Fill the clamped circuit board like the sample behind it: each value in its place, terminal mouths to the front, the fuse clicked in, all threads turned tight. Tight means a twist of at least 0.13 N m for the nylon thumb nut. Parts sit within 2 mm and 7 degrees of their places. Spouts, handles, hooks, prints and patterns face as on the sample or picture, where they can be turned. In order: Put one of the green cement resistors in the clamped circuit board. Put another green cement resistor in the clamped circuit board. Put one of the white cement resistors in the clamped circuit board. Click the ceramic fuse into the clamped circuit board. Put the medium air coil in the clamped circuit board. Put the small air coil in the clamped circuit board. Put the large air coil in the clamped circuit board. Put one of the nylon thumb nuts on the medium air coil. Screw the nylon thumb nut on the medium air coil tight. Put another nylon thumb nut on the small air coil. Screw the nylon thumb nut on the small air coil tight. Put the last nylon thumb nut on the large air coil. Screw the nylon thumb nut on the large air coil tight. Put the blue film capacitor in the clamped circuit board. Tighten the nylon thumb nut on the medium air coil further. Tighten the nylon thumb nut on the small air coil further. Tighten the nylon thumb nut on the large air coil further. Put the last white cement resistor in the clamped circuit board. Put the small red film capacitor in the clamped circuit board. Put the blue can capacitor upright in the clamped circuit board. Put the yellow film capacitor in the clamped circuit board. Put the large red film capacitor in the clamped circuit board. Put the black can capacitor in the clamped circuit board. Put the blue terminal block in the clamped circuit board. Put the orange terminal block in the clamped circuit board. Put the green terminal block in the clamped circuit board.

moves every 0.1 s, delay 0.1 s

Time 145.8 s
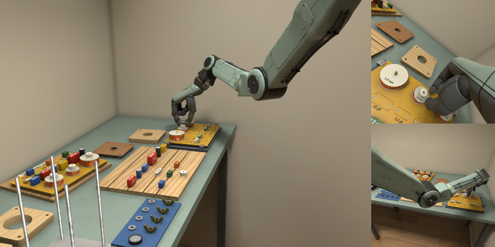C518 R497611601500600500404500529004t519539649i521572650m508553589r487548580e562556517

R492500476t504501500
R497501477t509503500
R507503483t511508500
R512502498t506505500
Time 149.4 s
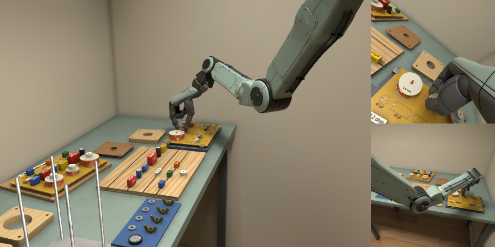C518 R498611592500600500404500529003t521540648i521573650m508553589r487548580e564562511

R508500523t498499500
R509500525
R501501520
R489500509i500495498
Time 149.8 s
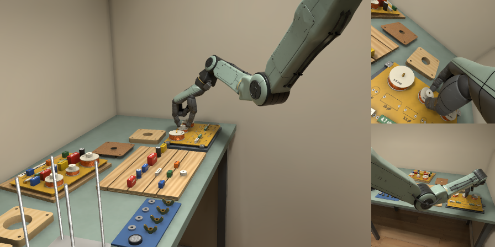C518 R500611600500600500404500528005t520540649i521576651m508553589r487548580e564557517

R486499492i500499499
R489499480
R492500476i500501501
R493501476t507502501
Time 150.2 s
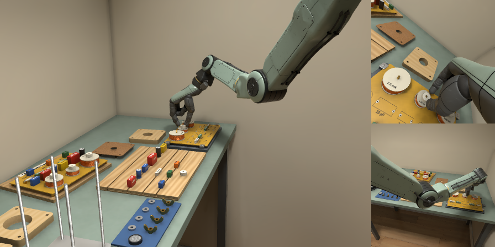C518 R496610598500600501404500529006t511537648i521572650m508553590r487548580e562558515

R502503480t510505500
R511503490t509507499
R512501506t502502500
R510500519t499500500
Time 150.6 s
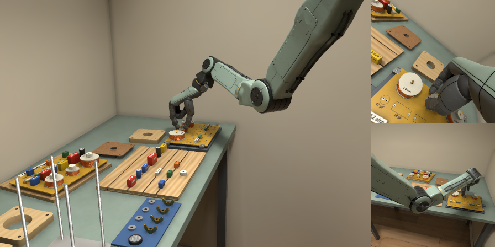C518 R497611591500600501404500529003t520540649i521573650m508553589r487548580e564562510

R509499524t498499500
R510500525
R510501518i499494498
Ri500495498
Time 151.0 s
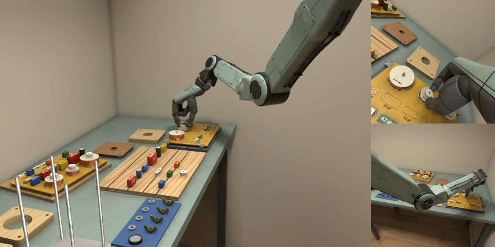C518 R501611601500600500404500528005t520540649i521575651m508553589r487548580e564556518

Ri500497499
R498499498i500499500
Ri500501500
R499493499500502500500
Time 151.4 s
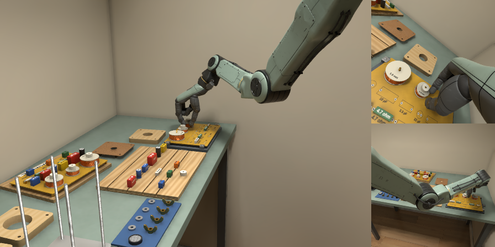C518 R502611601500600500404500529003t520540649i521571650m508553589r487548580e564557518

R500485495500504500500i500501500
R499482482500504500500i500501501
R499484468500503500500
R498491458500504500500
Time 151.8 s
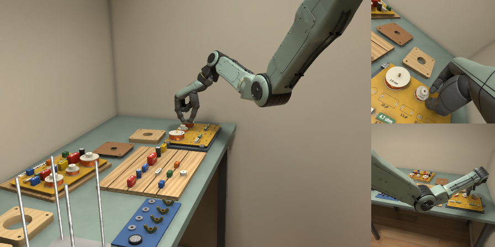C518 R502605598500600500406500533004t520540649i521572650m508553590r487548580e565560514

R498498452500504500500
R498501448499504500500
R499501448499504499500
R498501448499504499500
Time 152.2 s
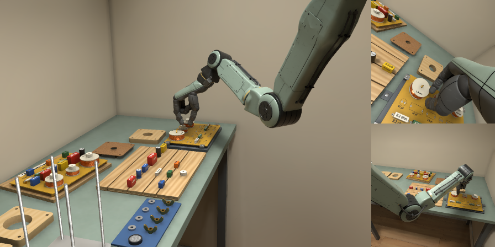C518 R501603575500600501408499540004t520540649i521573651m508553589r487548580e569573492

R498501448499504500500
R498501449499503500500
R498500449499503500500
R498500449499504500500
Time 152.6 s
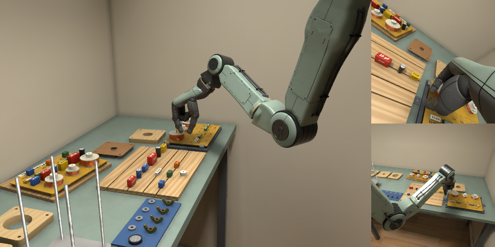C518 R500603555500600501410500545004t520540649i521573651m508553589r487548580e574577479

R498501449499504500500
R498501450499504500500
R498500450499504500500
R498500449499503500500
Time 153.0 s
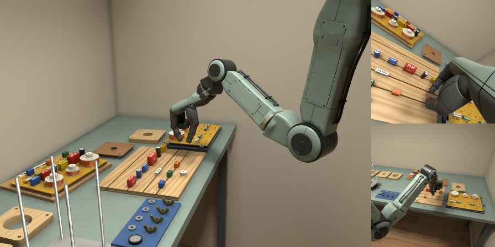C518 R499603529500600501414500551004t520540649i521573651m508553589r487548580e584581460

R498501450500503500500
R499502454500504500500
R499504460499504500500
R499508472499504500500
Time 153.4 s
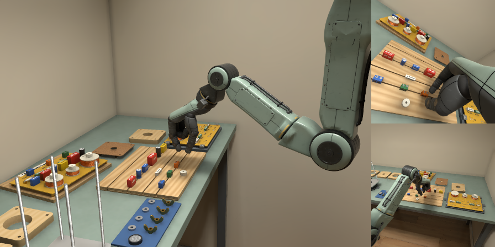C518 R499603508500600501417499556004t520540649i521573651m508553589r487548580e595581453

R499510485499503500500
R499507494499502500500
hold
hold
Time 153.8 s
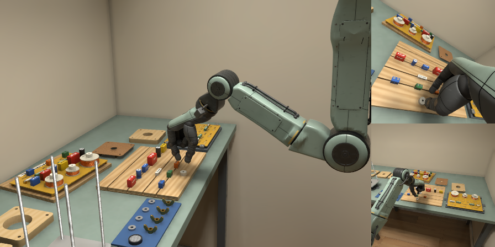C518 R498606502500600500420500560004t520540649i521573651m508553589r487548580e597581452

hold
R500505499t500497500i499503500
R500510499t500493500i499507499
R500513499
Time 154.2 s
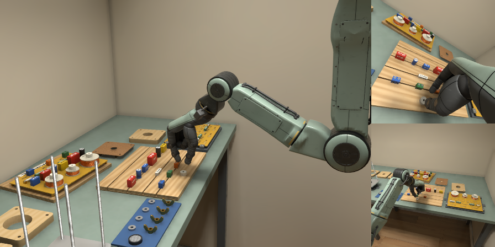C518 R498609501500600500420500560008t519537649i521575650m508553590r487548580e598581451

R500515499
R500516500
R500514500
R501510500
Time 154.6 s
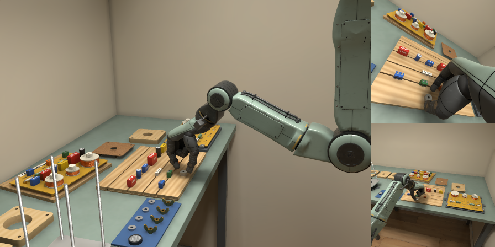C518 R498615501500600500420500560014t519533648i521580650m508553590r487548580e600580451

R500506500
R500503500
R500501500
hold
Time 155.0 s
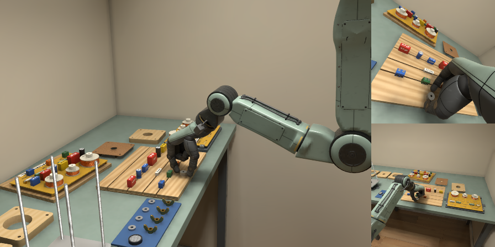C518 R498617501500600500420500560014t519533648i521580650m508553590r487548580e601580450

hold
Rt500503500i500499500
Rt500505500i500497500
hold
Rt500504500i500497500
Rt500504500i500497500
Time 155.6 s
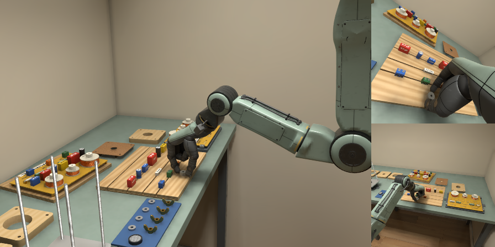C518 R498617501500600500420500560008t520538649i521577650m508552589r487548580e601580450

hold
Rt500500499i500501500
Rt500503499i500497499m500500498r500500498
Rt500504499m500500496r500500496
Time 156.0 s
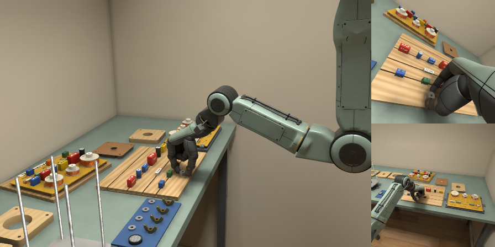C518 R498617501500600500420500560007t520539648i521577650m508552589r487548580e601580450

hold
Ri500497499m500500496r500500496
Ri501496499m500500496r500500497
Rm500500496r500501497
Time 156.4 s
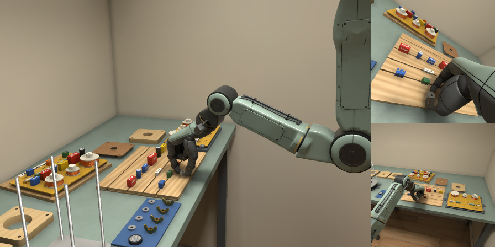C518 R498617501500600500420500560005t519539648i521576649m508553584r487549574e601580450

Rm500500497r500501498
hold
hold
R500493500500498500500
R500484500500496500500t501504499m500500499r500501499
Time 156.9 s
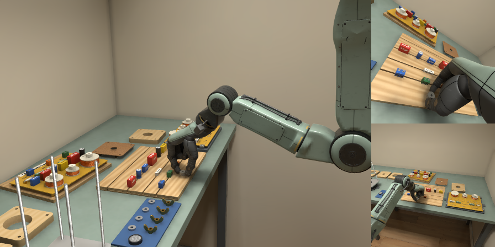C518 R499617501500600500419500559005t519539648i521575649m508553581r487549572e600580450

R500473502500495500500
R499467507499495500500
R498472522499496500500
R497481537500496499500
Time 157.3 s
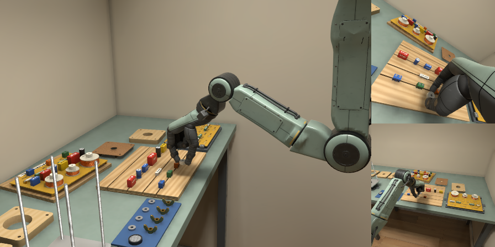C518 R498606502499600500416500554005t519540648i521575649m508553580r487550571e597581452

R496491546500495499500
R496497549500495500500
R496500550500496500500
R496500549500496500500
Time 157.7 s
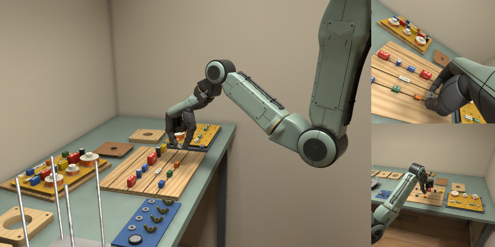C518 R497601524500600499412500547005t520540648i521575649m508553580r487550571e581581464

R496499548501496500500
R496499548501496500500
R496500549501496500500
R497500549501496500500
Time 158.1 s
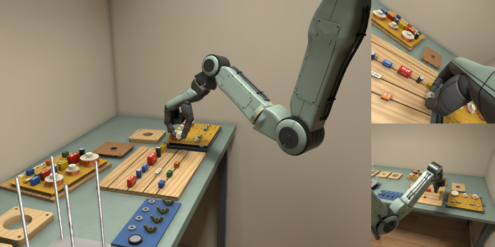C518 R495601546500600499409501541005t520540648i521575649m508553580r487550571e572577479

R497500549501496500500
R496500548501496501500
R496502544501496501500
R497504537501496500500
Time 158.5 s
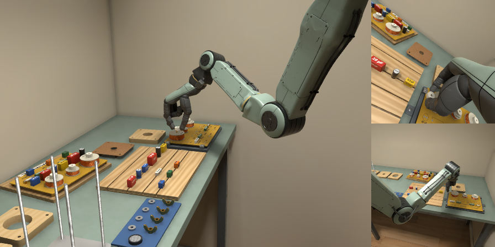C518 R493602568500600499406500534005t520540648i521575649m508553580r487550571e565571495

R498508524501496500500
R499511512500496500500
R500508504
hold
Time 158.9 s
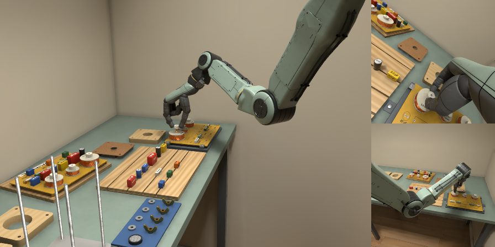C518 R492605577500600499404501529005t520540648i521575649m508553580r487550571e564567501

hold
hold
hold
R499501500t502504499i500497499
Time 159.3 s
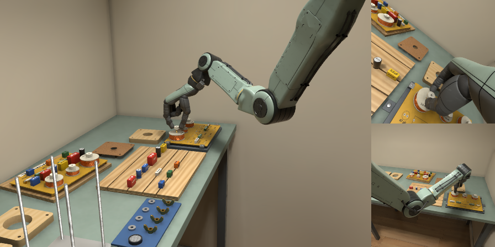C518 R492606577500600499404500529005t520540648i521575649m508553580r487550571e564567501

R499504500
R500505500
hold
hold
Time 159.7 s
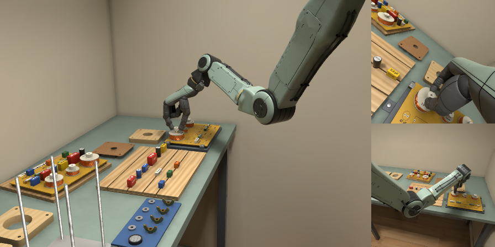C518 R492607577500600499404501529005t521540648i521576649m508553580r487550571e564567501

hold
R500502500
R500503500
R500503500
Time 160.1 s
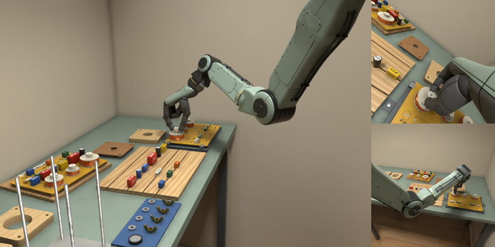C518 R492608577500600499404500529005t521540648i521576649m508553580r487550571e564568500

R500502500
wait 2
Rt500502500i500498500
Rt501500500i500499500
Rt500499500i500501500
hold
Rt500499500i500501500
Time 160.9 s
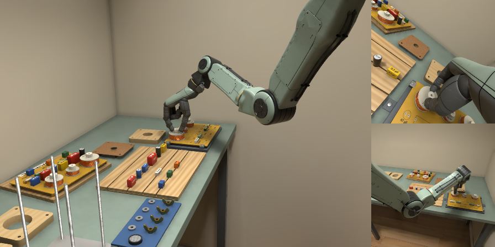C518 R492608577500600499404500529007t521538649i521577649m508553580r487550571e564568500

Rt500499500i500502500
hold
R500500500i500501500
R501501505t500496500m500499504r500499504
R503501513t499496500m500500506r500499506
R503500515501500501500m500500506r500499506
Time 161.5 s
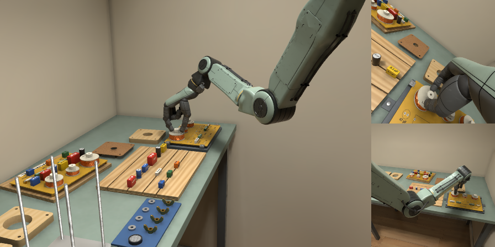C518 R493609580500600499404500529011t520535649i521578649m508552584r487549575e564567502

R502500508i499501501m500500505r500499504
R501500502m500500503
Rm500500503r500499502
Rr500500501
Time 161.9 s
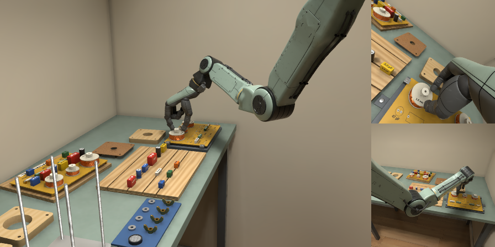C518 R493609582499600500404499529013t520534649i520580650m508552589r487548579e564566503

R497500501t500503500i501495500
R493500502t500505500i501494500
R492500497i501495500
R494500486t499500500
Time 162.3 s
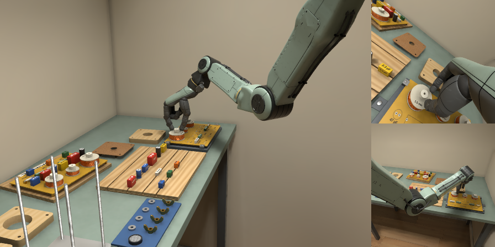C518 R491609583499600500404499529007t520537649i521575651m508552590r487548580e563565504

R494500479t500503499i500495498m500500498r500500499
R492500476t504505499i500494498m500499496r500500496
R496501479
R508500487m500500496r500500496
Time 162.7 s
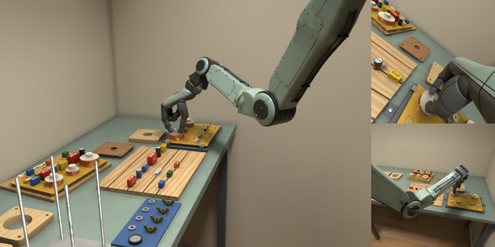C518 R489609574499600500404499529005t518535649i522569649m508552587r487549577e563568499

R514501499m500500496r500500497
R511500513m500500496r500501497
R508500521t500497501i499505502m499501506r500500505
R509499526500500499500t500501500i499501501m499501506r500500505
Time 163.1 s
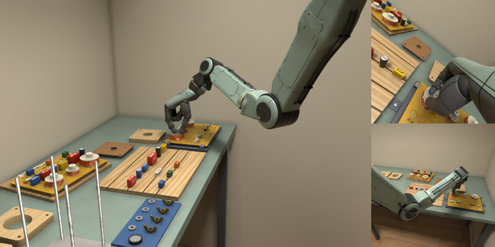C518 R493609574499600499404499527001t520541648i523569649m508552584r487549574e565569498

R506499528t500502500i499498500m500501501r500500501
R495502518t500500501i500495499m500500502r500500502
R488500502
R488499484
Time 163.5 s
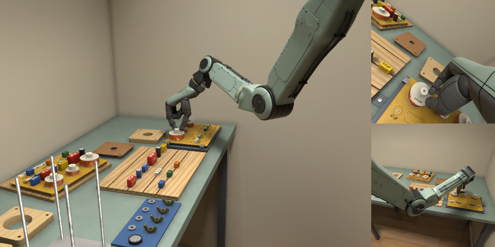C518 R493609583500600499404500528001t520541649i521570650m508552588r487549578e563565504

R490500476t500499500
R491500476
R496501480t508507499
R507501487t507509498
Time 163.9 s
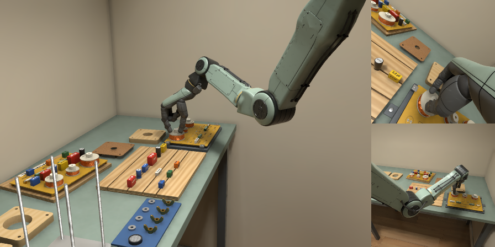C518 R489609573500600500404500528005t519537649i521572650m508552590r487549579e564569498

R514500499t502503499
R512500514t499500500
R509501522
R509500525
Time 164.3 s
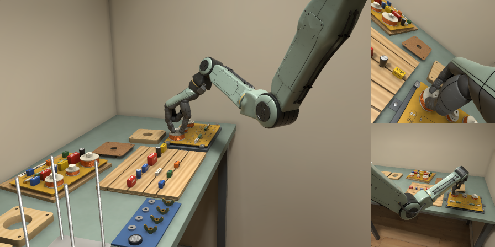C518 R493609575499600500404500528004t520540648i522575651m508552590r487549580e565569498

R504501522i500495498
R493501513i500494498
R486500500i500497499
R488500486i500499500
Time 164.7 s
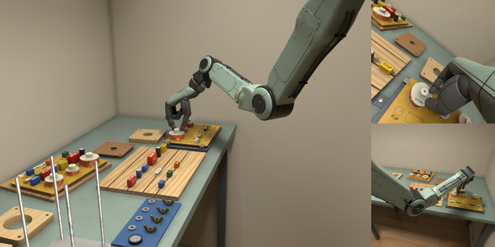C518 R492609583500600499404500528003t520540649i521572650m508552590r487549580e563565504

R492500478i500501500
R492500475
R496500479t509506500
R507500487t508509499i500501501
